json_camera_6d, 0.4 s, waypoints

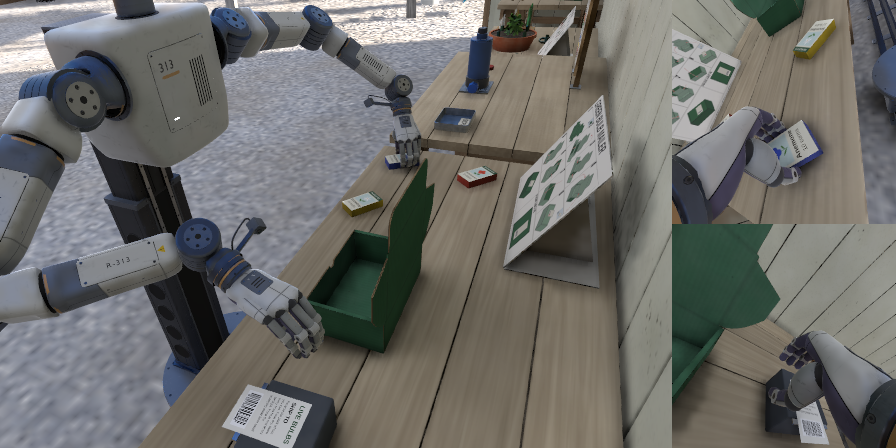R -55 184 716, 40 85 33, 73 -8 -68, 46, tips 15 16 124, 21 77 125, 4 77 125, -13 78 121, -27 80 110. L 211 -208 1426, 7 81 58, -14 -56 81, 53, tips 15 -11 125, 21 -79 126, 4 -79 125, -13 -79 122, -27 -82 111. Base. Camera 688, -7 -81 -58
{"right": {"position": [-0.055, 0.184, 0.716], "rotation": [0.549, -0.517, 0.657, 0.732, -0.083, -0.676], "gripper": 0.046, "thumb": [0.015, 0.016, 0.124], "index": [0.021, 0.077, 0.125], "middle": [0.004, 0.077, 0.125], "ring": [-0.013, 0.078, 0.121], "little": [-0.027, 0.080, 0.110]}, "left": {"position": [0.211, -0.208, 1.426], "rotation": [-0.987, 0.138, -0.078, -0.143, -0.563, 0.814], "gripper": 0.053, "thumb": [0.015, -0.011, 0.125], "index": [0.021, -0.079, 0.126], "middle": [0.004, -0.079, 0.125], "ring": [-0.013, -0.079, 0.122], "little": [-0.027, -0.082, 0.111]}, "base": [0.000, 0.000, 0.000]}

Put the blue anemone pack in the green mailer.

{"right": {"position": [-0.055, 0.184, 0.716], "rotation": [0.549, -0.517, 0.657, 0.732, -0.083, -0.676], "gripper": 0.046, "thumb": [0.015, 0.017, 0.124], "index": [0.021, 0.077, 0.125], "middle": [0.004, 0.077, 0.125], "ring": [-0.013, 0.078, 0.121], "little": [-0.027, 0.080, 0.110]}, "left": {"position": [0.211, -0.208, 1.427], "rotation": [-0.987, 0.138, -0.078, -0.143, -0.563, 0.814], "gripper": 0.037, "thumb": [0.015, -0.023, 0.123], "index": [0.021, -0.074, 0.125], "middle": [0.004, -0.077, 0.124], "ring": [-0.013, -0.076, 0.122], "little": [-0.028, -0.077, 0.109]}, "base": [0.000, 0.000, 0.000]}
